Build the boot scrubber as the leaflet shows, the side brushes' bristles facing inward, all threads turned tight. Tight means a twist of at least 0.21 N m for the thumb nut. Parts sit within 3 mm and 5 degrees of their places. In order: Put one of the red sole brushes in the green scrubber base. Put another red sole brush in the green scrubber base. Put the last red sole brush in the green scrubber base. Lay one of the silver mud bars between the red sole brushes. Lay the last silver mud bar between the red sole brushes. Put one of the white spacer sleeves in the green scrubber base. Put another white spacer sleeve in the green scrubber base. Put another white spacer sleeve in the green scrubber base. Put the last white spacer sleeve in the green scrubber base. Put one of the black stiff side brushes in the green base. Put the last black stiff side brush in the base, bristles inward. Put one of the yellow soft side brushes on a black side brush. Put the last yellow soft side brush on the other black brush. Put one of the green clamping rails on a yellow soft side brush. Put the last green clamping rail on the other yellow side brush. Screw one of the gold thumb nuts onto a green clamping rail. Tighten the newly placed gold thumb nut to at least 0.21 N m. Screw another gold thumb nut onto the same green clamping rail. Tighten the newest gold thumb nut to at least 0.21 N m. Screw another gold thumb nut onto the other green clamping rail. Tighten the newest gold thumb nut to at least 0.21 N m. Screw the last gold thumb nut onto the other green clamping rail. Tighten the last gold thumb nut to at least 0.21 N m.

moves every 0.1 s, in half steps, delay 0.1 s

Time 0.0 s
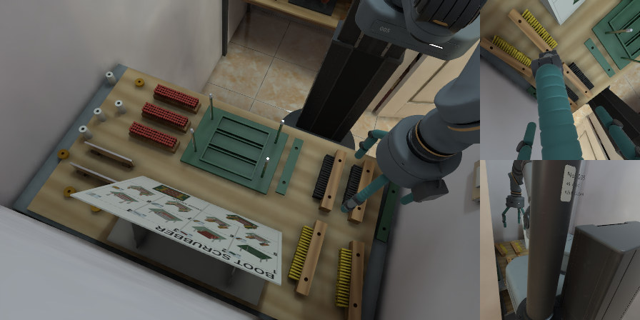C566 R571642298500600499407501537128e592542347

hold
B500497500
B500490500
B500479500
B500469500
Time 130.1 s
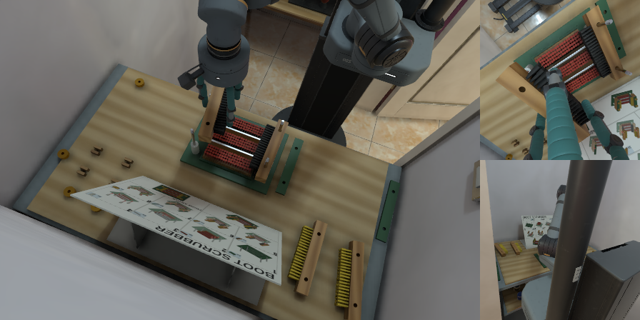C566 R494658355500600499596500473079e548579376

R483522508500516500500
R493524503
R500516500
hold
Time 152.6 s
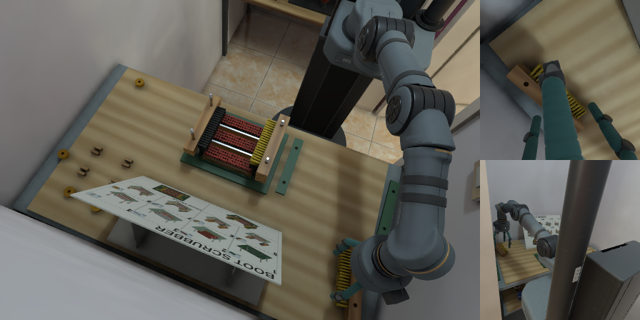C566 R575693259498600491402500521103e583611323

R507534500
R504528498
R501518498
R503504499
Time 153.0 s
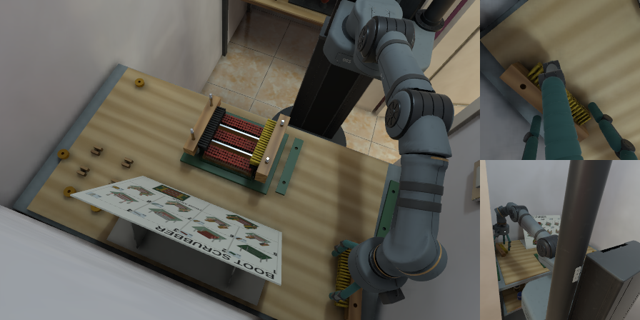C566 R576699259498600491402500521103e584613322

R504496500
hold
R502498501
R500500500500500500466
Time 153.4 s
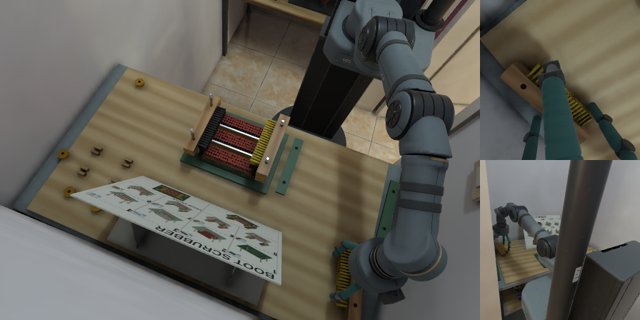C566 R576699259498600491402500521103e584613322

hold
hold
hold
hold
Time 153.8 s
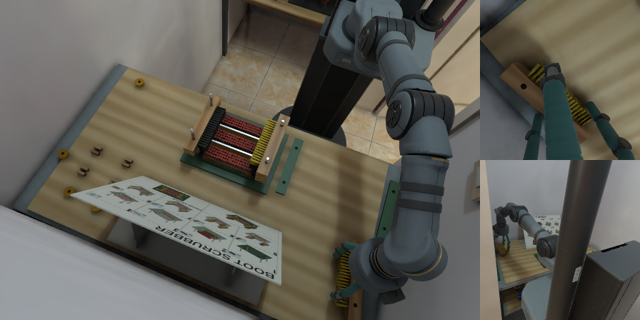C566 R576699259498600491402500521084e584613322

hold
hold
hold
hold
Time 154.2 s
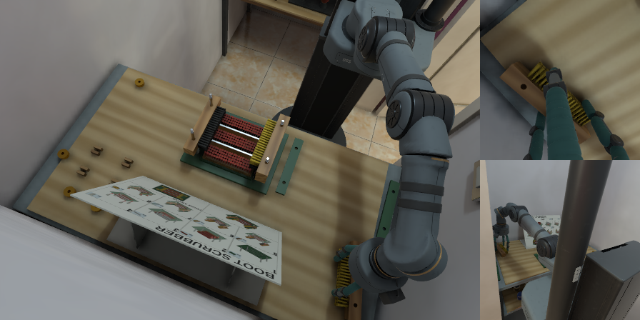C566 R576699259498600491402500521080e584613322

hold
R500486500
R500468500
R497440501
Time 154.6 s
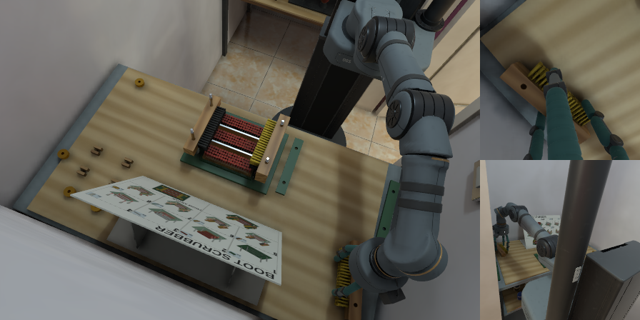C566 R576697259498600491402500521079e584611323

R496416502500504500500
R493402507500508500500
R489398514501514498500
R479402525501522498500
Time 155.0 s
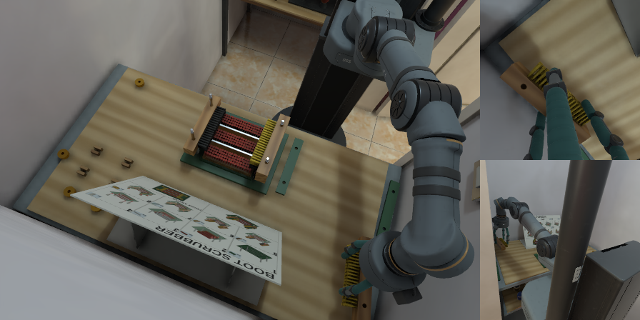C566 R575675260498600491404501527079e584606325

R472414532502530497500
R468436539502536497500
R467462541502538497500
R467480541504536498500
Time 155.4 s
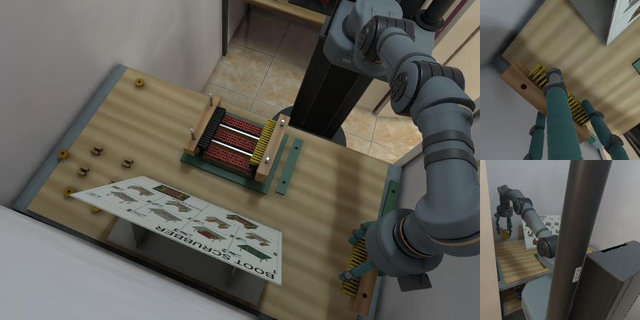C566 R568661268499600492414503551079e580597331

R468490539502536497500
R468496539502538497500
R467496541501536498500
R468496539501536498500
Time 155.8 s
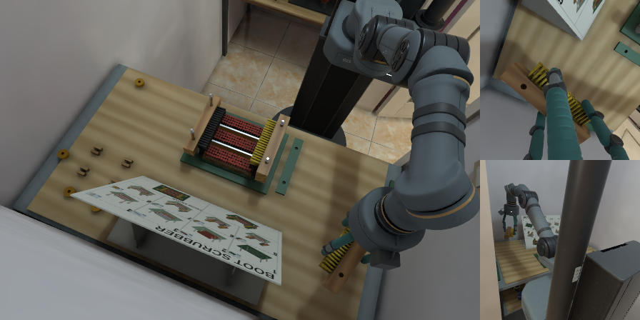C566 R562660275499600494429504570079e578588337

R468496539502536497500
R466498538504536498500
R466498538503536499500
R468498539501536498500
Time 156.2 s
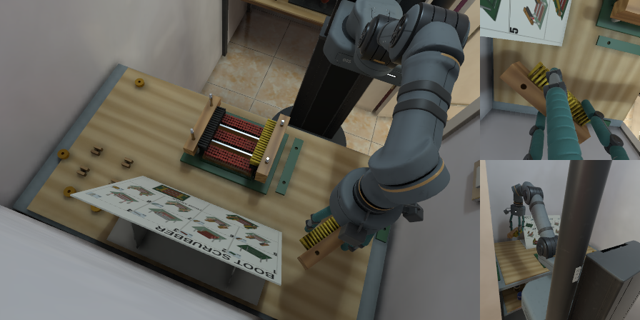C566 R554659284500600495452504587079e575584343

R468496539501536498500
R466496538501536498500
R466498538504536498500
R468498539504538498500
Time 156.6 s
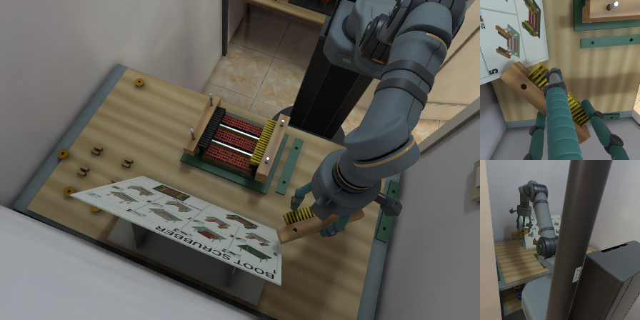C566 R547659292500600496478504597079e572581348

R467498541503538499500
R468498539503536499500
R466498538503536499500
R466498538503536499500
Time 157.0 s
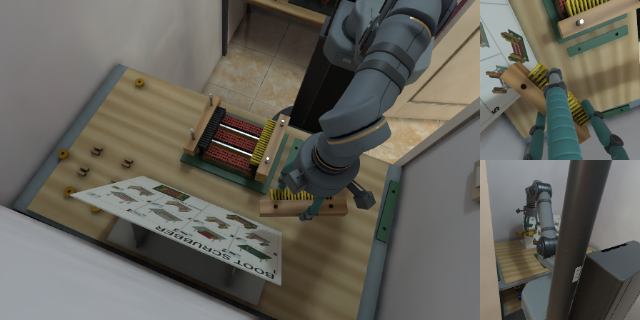C566 R540659300501600498507502600079e569579352

R466496538503536499500
R468496539502536501500
R468498539503536499500
R469498537503536499500
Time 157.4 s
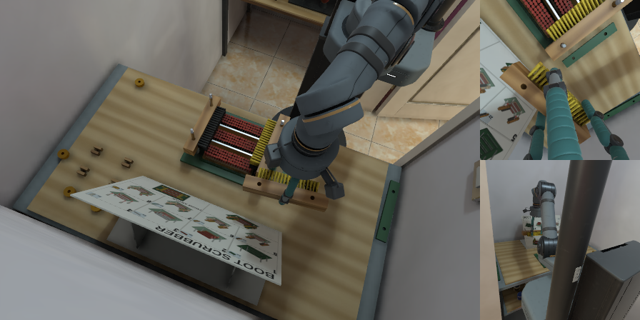C566 R531658310501600500538500593079e566577356

R466498538503536499500
R466498538502536501500
R466496538502536501500
R468496539503536499500
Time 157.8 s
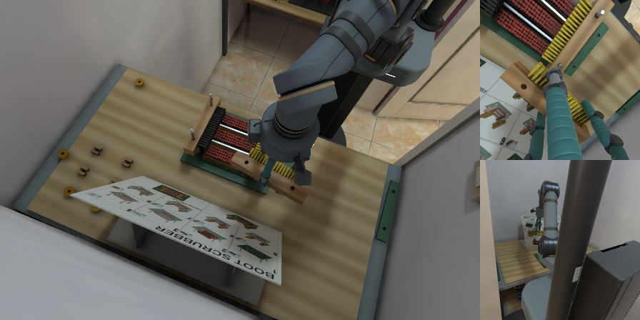C566 R525658317501600501559499580079e563577360

R466498538503536499500
R466498538502536501500
R469498537503536502500
R469496537504536500500
